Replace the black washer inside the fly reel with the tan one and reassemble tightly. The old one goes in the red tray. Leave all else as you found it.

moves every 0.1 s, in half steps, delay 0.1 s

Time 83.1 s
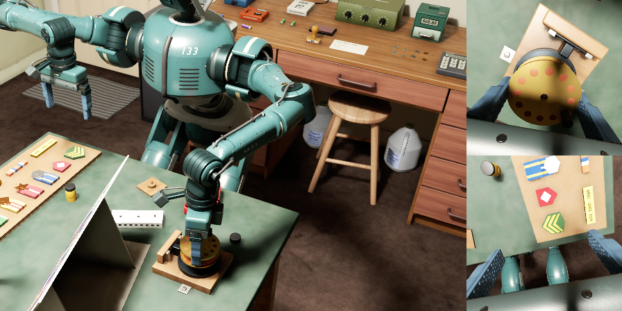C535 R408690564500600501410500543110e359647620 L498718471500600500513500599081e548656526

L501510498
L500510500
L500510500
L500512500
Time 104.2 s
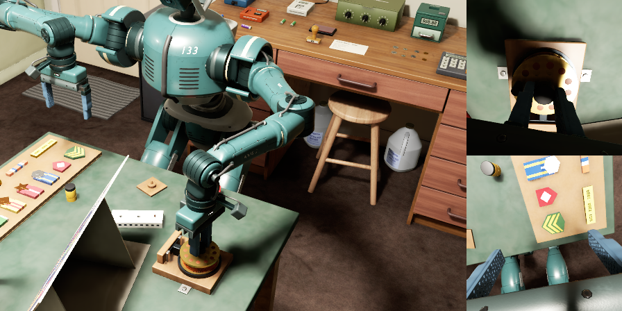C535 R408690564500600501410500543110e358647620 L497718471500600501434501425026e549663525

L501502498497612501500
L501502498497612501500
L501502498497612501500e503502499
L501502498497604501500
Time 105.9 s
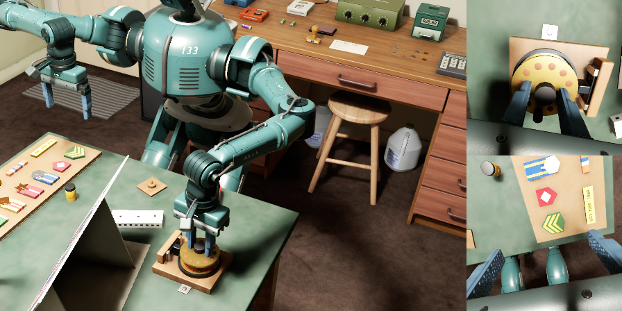C535 R408690564500600501410500543110e358647620 L498719471500600500414500552034e549665525

L500464500500458500500e498476503
L500478500500426500500e497486501
L500494500502404501500e498496499
L500502500502394501500
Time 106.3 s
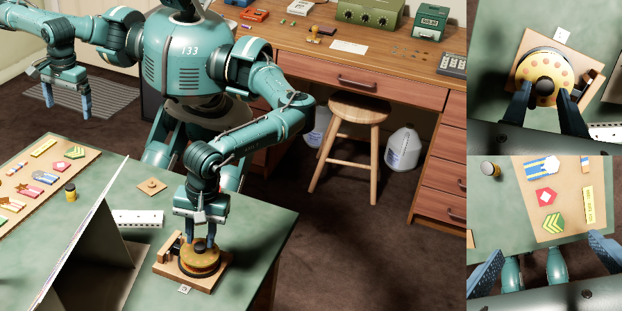C535 R408690564500600501410500543110e359647620 L498713471500600500401500514034e549661526

L500500500500392500500
L500500500500392500500e500496500
L500500500502392501500
L500500500502394501500
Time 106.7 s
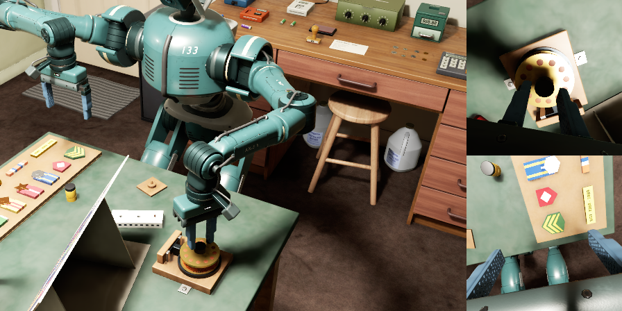C535 R408690564500600501410500543110e358647619 L498714471500600500415500448034e549661526

L500500500501394498500e496494499
L500500500501392498500
L497500501500392500500
L500500500502392501500e499492502
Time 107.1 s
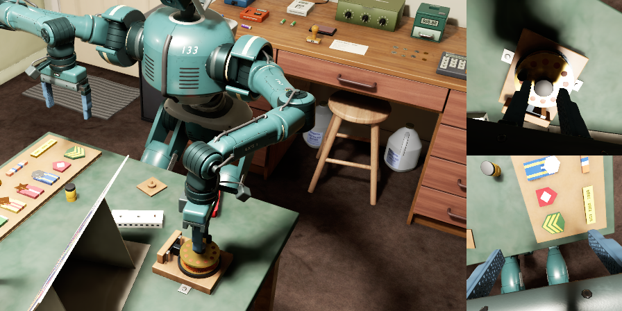C535 R408690564500600501410500543110e358647620 L498713471500600500477500403034e549660526

L500500500502392501500
L500498500500392500500
L499500502500394500500
L500500500500394500500e500496500
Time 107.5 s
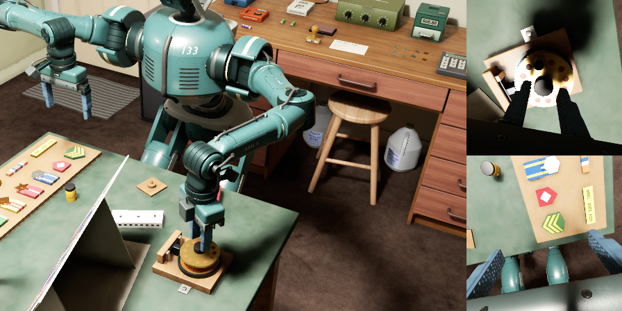C535 R408690564500600501410500543110e358647620 L498713471500600500553500415034e549659526

L500500500502392501500
L500500500502392501500e497490501
L500500500502392501500
L500498500500392500500
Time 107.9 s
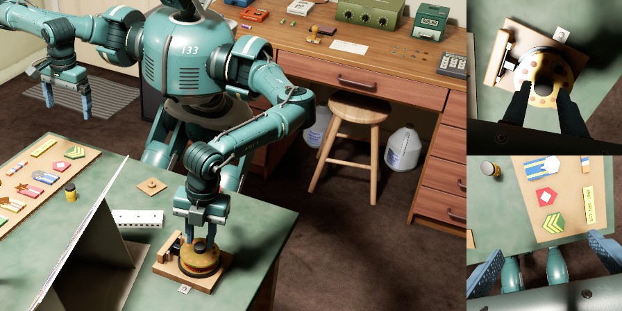C535 R408691564500600501410500543110e358647619 L498714471500600500599500487034e549658526

L500500500500392500500
L500502500500394500500e497492501
L500500500502394501500
L500498500502392501500
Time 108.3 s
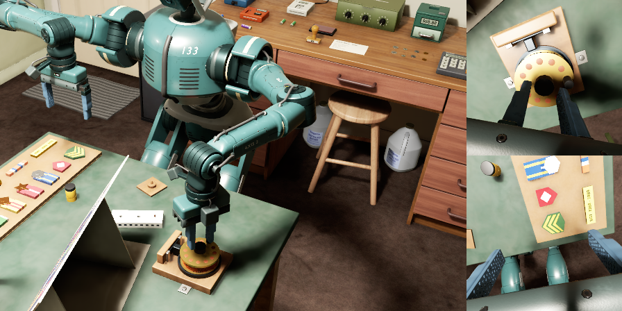C535 R408691564500600501410500543110e359647620 L498714471500600500579500561034e549657526

L500500500502392501500
L500502500500392500500e499490502
L500500500500392500500
L500498500500392500500
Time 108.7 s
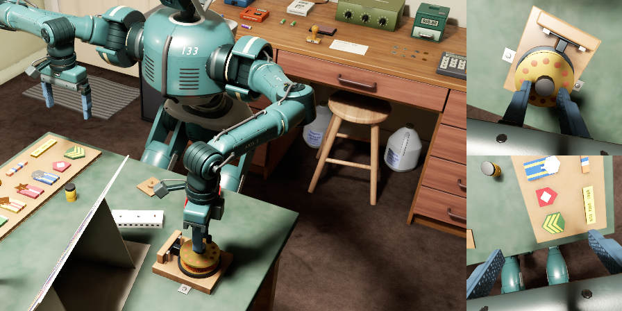C535 R408690564500600501410500543110e359647620 L498714471500600500512500599034e548656526

L500508500502404501500
L500526500502430501500e498502499
L501534498500458500500
L500520500500480500500
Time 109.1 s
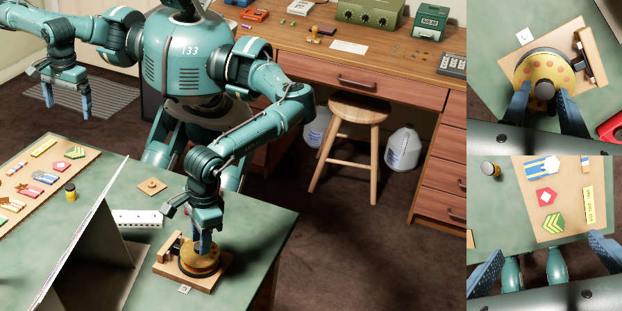C535 R408690564500600501410500543110e359647619 L498717471500600500453500588034e548656526

L500506500500494500500
hold
L500500500500502500485
hold
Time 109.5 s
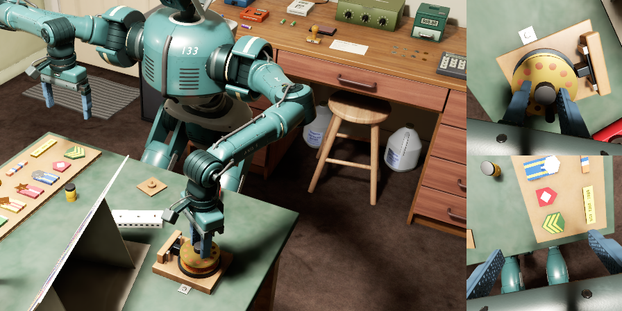C535 R408690564500600501410500543110e359647620 L498718471500600500449500586034e548657526

hold
hold
L501500498500510500500
L501500498498534499492
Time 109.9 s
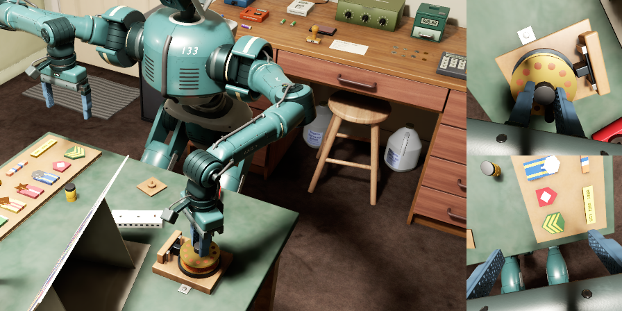C535 R408690564500600501410500543110e359647620 L497718471500600500450500587026e548657526

L501500498498562499500
L501500498498590499500
L501500498498604499500e500502500
L501500498498610499500
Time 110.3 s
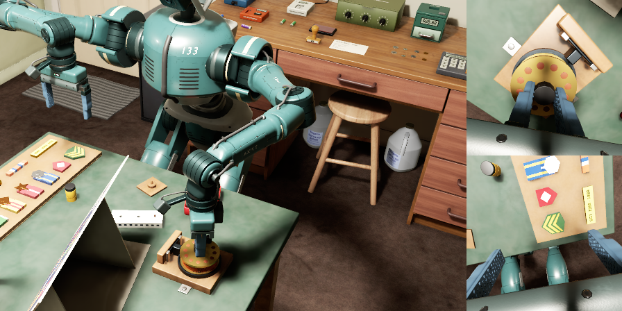C535 R408690564500600501410500543110e359647620 L497719471500600501499499600026e548658526

L501500498497612501500
L501500498497612501500
L501500498497612501500e503502499
L501500498497612501500
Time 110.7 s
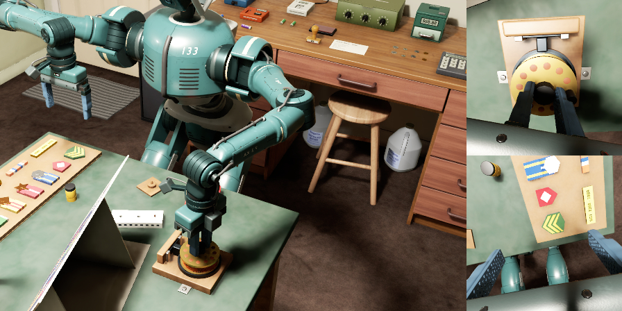C535 R408690564500600501410500543110e359647620 L498719471500600501572499569026e548659526

L501500498497610501500
L501500498497610501500e503502499
L501500498499612502500
L501502498500612500500
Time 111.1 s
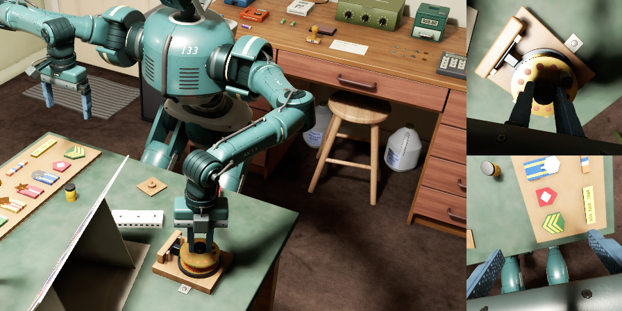C535 R408690564500600501410500543110e358647620 L498719471500600500600500506026e549660526

L501502498500612500500e502506501
L501502498497612501500
L501502498497612501500e503502499
L501502498498612499500
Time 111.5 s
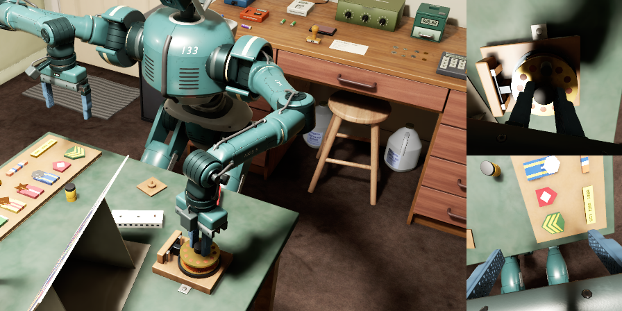C535 R408691564500600501410500543110e358647620 L498719471500600500572500431026e549661526

L501502498498610499500
L501502498498610499500e500502500
L501502498498612499500
L501502498498612499500
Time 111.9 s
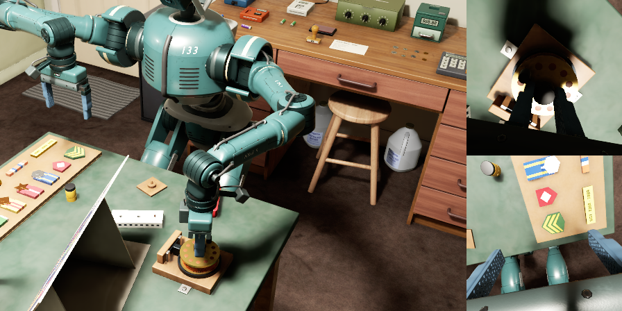C535 R408690564500600501410500543110e358647620 L498719471500600501489501401026e549662526

L501502498497612501500e503498502
L501502498497612501500
L501502498497612501500
L501502498497612501500
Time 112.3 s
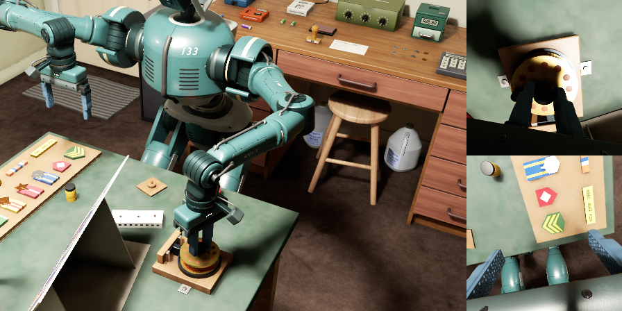C535 R408690564500600501410500543110e359647620 L498719471500600501420500440026e549662526

L501502498497612501500e503502499
L501502498497610501500
L501502498499604502500
L501502498500588500500
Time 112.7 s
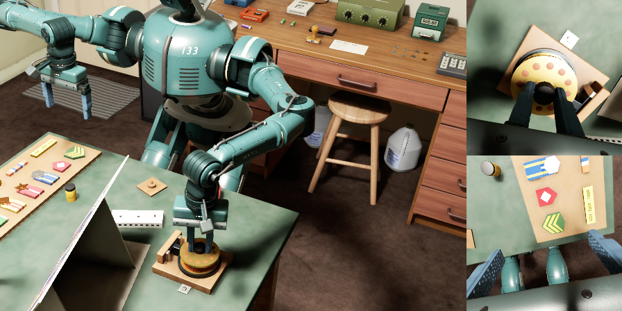C535 R408690564500600501410500543110e359647619 L498719471500600500401500516026e549663525

L501502498500564500500e500498500
L501502498500532500500
hold
hold
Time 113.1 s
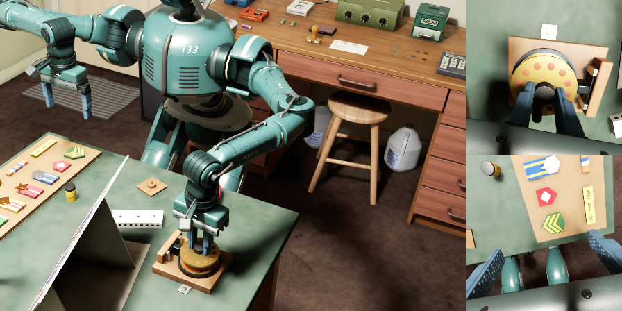C535 R408690564500600501410500543110e358646620 L498719471500600501414500552026e549664525

hold
L500500500500500500500
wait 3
L500500500500500500510
L500500500500500500508
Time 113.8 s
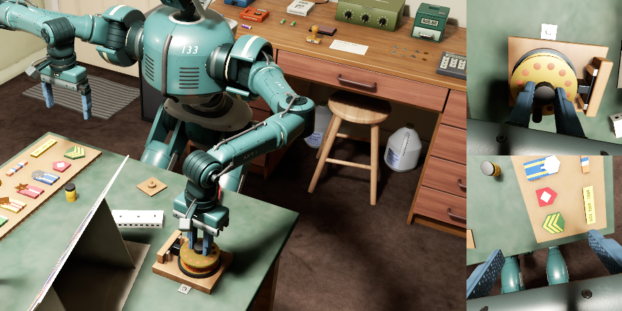C535 R408690564500600501410500543110e358647619 L498719471500600501415500552026e549664525

hold
hold
L500496500500496500500
L500478500500482500500
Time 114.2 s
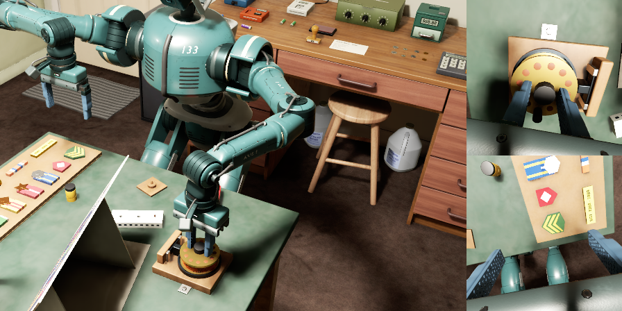C535 R408690564500600501410500543110e358646620 L498719471500600501415500552034e549664525

L501464498499462502500
L500474500500432500500
L500492500500408500500
L500500500500396500500e498494499
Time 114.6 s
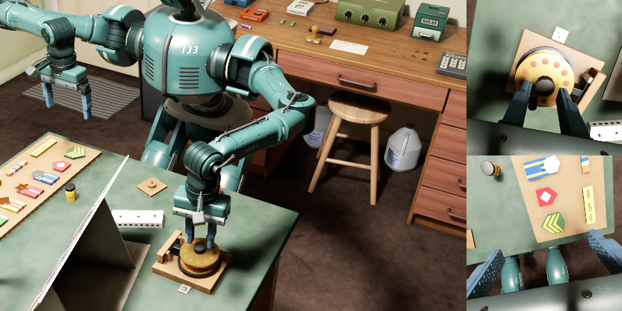C535 R408690564500600501410500543110e358646620 L498714471500600500402500518034e549662526

L500500500502392501500
L500500500502392501500
L500502500503392499500e497494501
L500500500501392498500
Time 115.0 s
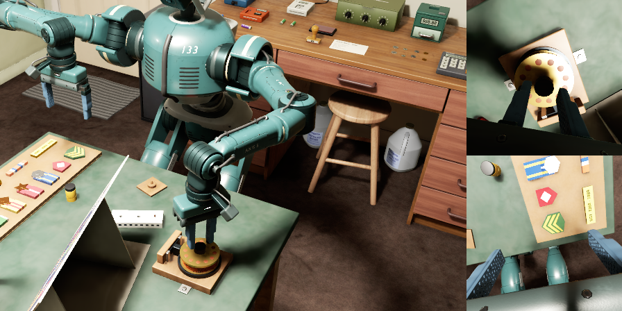C535 R408690564500600501410500543110e358646620 L498714471500600500418500443034e549661526

L500498500500392500500
L499500502500394500500
L500502500500394500500e500496500
L500502500502392501500
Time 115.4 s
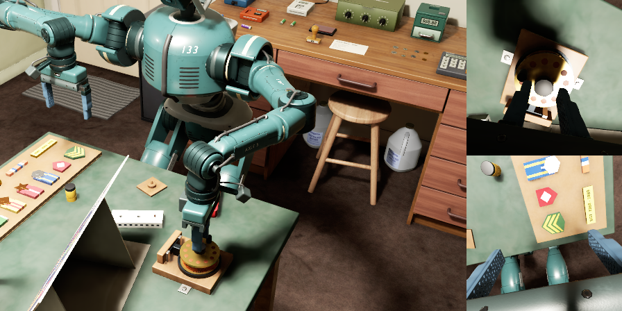C535 R408690564500600501410500543110e358646619 L498714471500600500482500402034e549661526

L500500500502392501500
L502500501502392501500e501490503
L500500500501392498500
L500498500500392500500
